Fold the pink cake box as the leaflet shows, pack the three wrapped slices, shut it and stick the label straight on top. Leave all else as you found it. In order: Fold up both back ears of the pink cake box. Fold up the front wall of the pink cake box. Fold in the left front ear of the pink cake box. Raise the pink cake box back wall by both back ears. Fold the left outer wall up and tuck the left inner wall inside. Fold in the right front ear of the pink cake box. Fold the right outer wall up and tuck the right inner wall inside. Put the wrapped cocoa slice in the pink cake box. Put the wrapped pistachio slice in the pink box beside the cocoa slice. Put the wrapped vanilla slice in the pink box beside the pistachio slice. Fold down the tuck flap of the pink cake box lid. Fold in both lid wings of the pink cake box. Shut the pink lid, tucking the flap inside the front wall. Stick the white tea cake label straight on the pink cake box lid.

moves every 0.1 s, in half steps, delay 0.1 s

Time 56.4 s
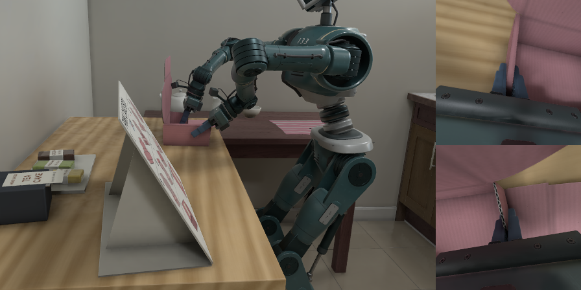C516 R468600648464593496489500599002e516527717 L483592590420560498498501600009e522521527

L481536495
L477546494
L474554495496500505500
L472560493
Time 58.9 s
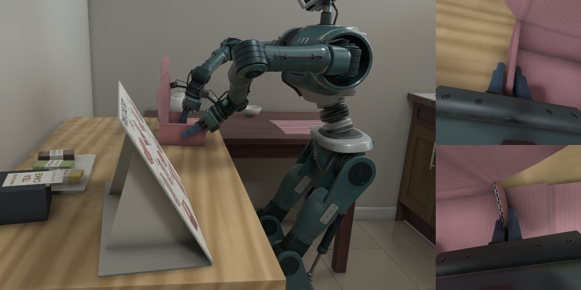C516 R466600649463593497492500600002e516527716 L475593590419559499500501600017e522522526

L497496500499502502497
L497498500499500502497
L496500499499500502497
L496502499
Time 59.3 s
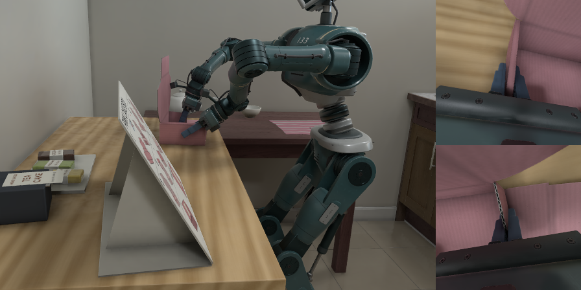C516 R466600649463593496491501600002e516527716 L475592590418558500501502600010e522522526

L496502499500498500497
hold
L496502499500500500500
L496504499
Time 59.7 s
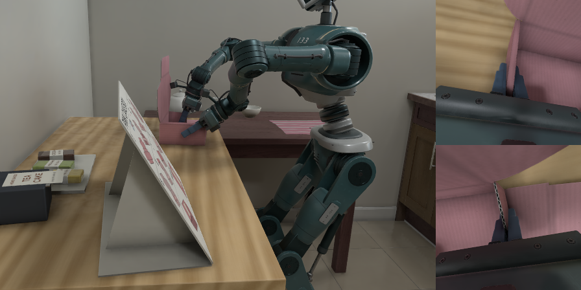C516 R466600648463593496491501600002e516527716 L475592590418557500501502600009e522522526

L497510498
L495516496
L495520496
L495522496
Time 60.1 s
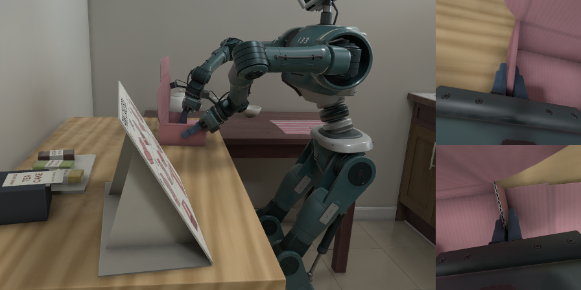C516 R466600648463593497491500600002e516527716 L475593590418557500501501600009e522523526

L495528496
L494530495e497514508
L494532495e497512508
Le495510509
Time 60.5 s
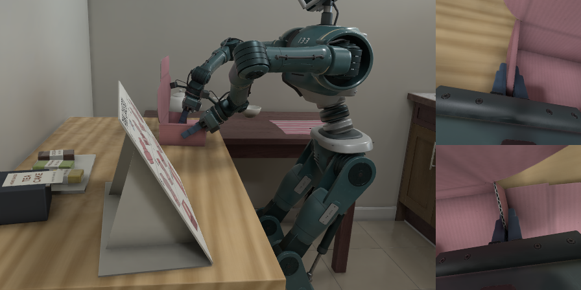C516 R466600648463593497491500600002e516527716 L475593590418557501501501600009e522523526

hold
hold
L495520496494500498500
L495510496491500493500
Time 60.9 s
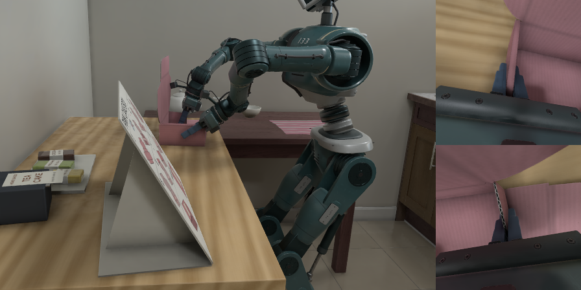C516 R466600648463593497491500600002e516527716 L475593590418557500501501600009e522522526

L494510495490498480500
R503532505 L494512495493496467500
L492520497493496457500
L489526494493496454500
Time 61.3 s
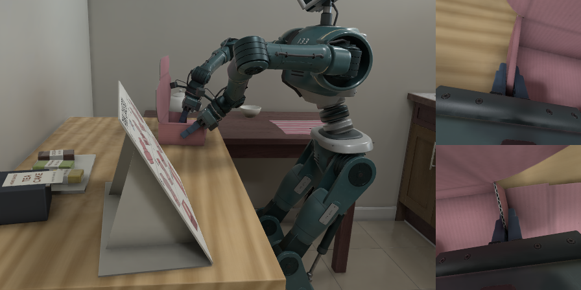C516 R466600648463593496492501600002e516527716 L475593589425566500502502600009e522520526

L487530495492496461500e492480524
L484530495492494471500
L485530496
L490532497
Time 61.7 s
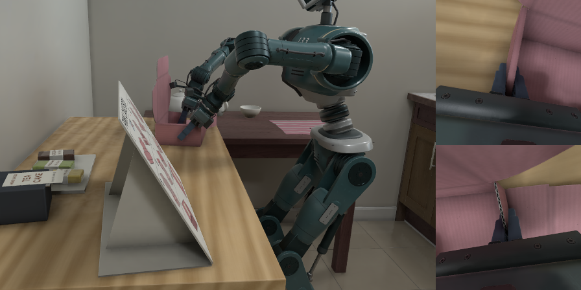C516 R466600649463593498494500600003e516527716 L472595589436577502504501600010e523516526

hold
hold
hold
R505524504500490497500 L495528496491498488500
R503514510500488497500 L500526497493504489500
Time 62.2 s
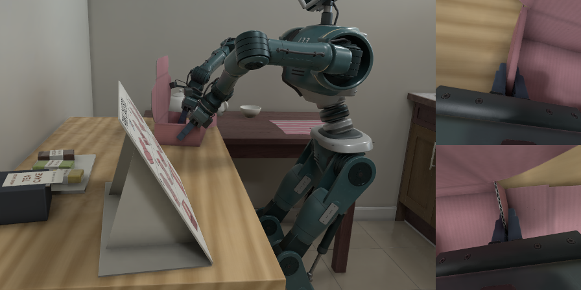C516 R466600649463593498493500600003e516527716 L472595589437577503505501600009e523516526

R503510510500488497500 L512526501492496491500
R504506508 L526526505492486491500
R505504504 L541526509495480491500
R504502501 L545526510495478491500
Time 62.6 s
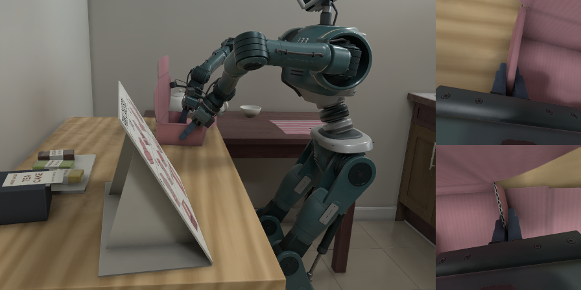C516 R466600651464593496488500599002e517527718 L475595591437577500502502600009e522517526

L545526510495478491500e483510538
R503502500 L539528508495482491500e485510539
L526528502495488491500
L516528499
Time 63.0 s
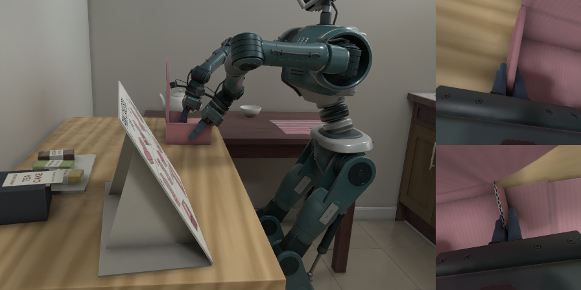C516 R467600651464593496488500599002e517527718 L482595593437577493490501599009e520518532

hold
hold
L505524491494500495500
L503520487492502501500
L501518483
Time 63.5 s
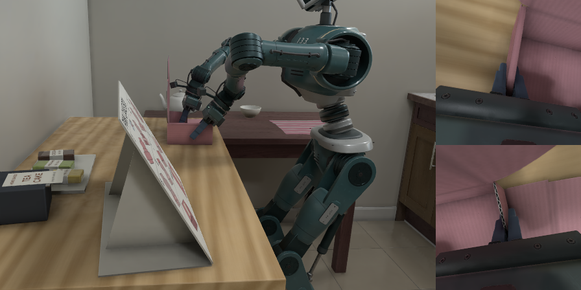C516 R467600651464593496488500599002e517527718 L483595593437577493491502600009e520518532

L500516480490500500500
L501516483491498498500
L501516486494496495507
L502516484494496488500
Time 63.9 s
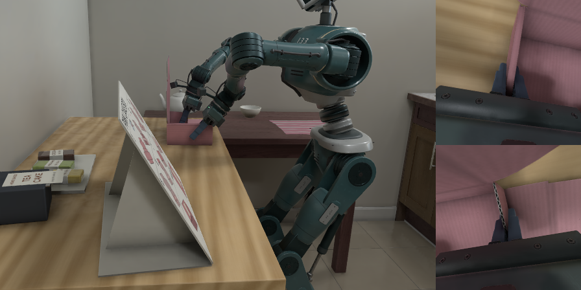C516 R467600650465593495486500599002e517527718 L482595592437577493492503600009e520517531

L501514486494496482500
L499516489495498484500
L499522492497498488500
L497528490
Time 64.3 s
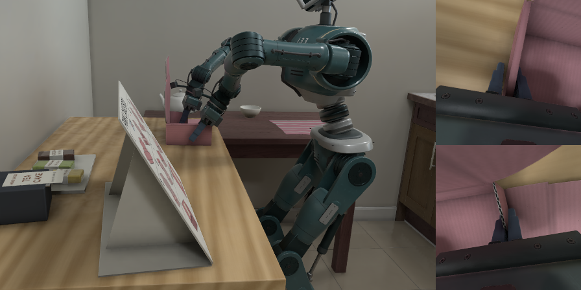C516 R467600650465594495486500599002e517527718 L482597591444583491491505600017e521517530

L499532492
L499538492
L499542492e495516509
L497544490497500500500
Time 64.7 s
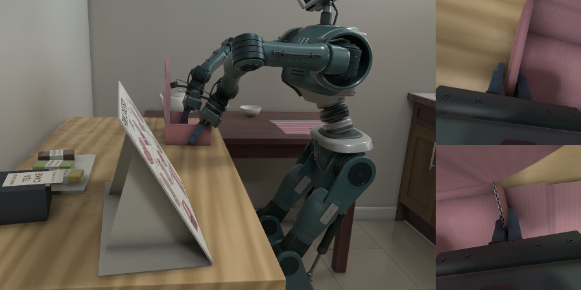C516 R468600650465594495487500599002e517527718 L482598591446584491491505600016e521518530

L497544490
hold
hold
hold
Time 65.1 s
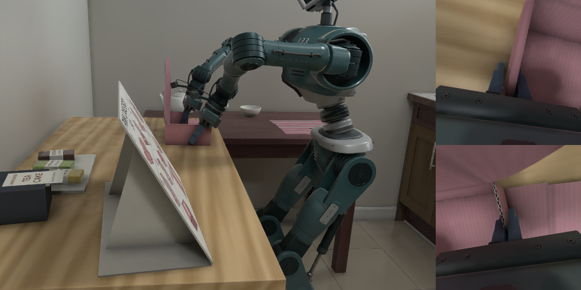C516 R468600650465594495487500599002e517527718 L482599591447584492492505600016e521517530

L497526495499502507506
L494512501501506508500
L492498504504506511500
L485490506506504515496
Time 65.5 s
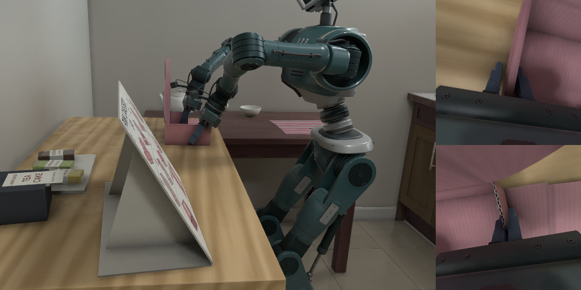C516 R467600650465594495487500599002e517527718 L481598591446584495495502600022e521517529

L468488505
L456492504502500507496e497496508
R500500500 L466500501
R500500500500500500518 L487504500502500501486
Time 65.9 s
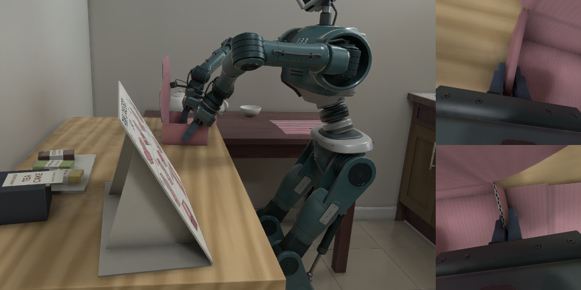C516 R467600651465593496489500599002e517526718 L474597592442581497495500600015e521517529

hold
hold
R498500499 L500506500
R501494498 L500506500500500500500
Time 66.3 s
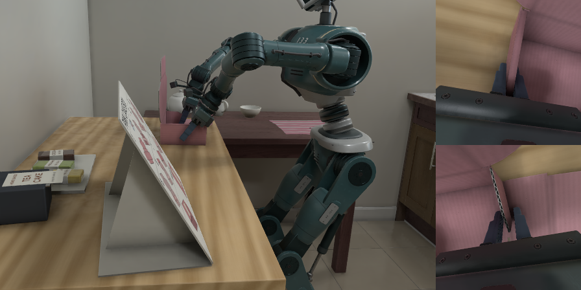C516 R467600651465593496488500599020e517526718 L474597592442581497495500600009e521517529

R512468501
R523440503
R529420505
R538418504500500497480e520458523 L503506500
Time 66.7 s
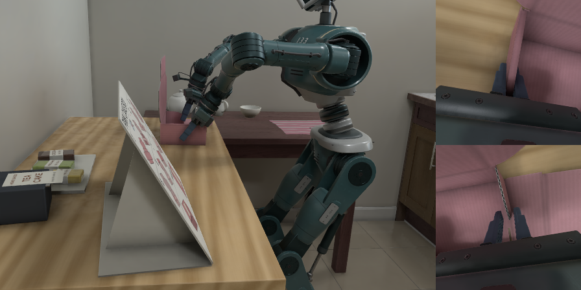C516 R470591651464593496488500599020e519524720 L474597592442581497495500600009e521517529

R564438509496500482500 L511504499500492500500
R590466517494498465500 L520504500500486500500
R604482520494498459500 L516506502500490500500
R604494520492498461500
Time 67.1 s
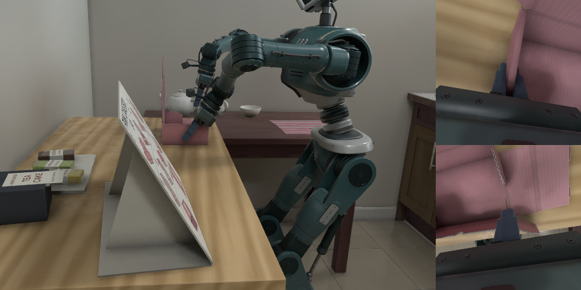C516 R488579654483598492488506599000e526518728 L476597592442581494489500599009e521518530

R596512519492498468500 L503508500
R582534518491498475500e537514531
R550562514494498485500e524520521
R513576510496500492500e507524508
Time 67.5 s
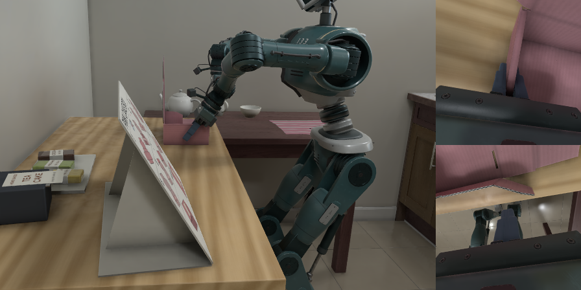C516 R505585658501599487488513598000e533521734 L477597592442581494489500599009e520518530

R478554521
R455520531
R443502527
R440500512
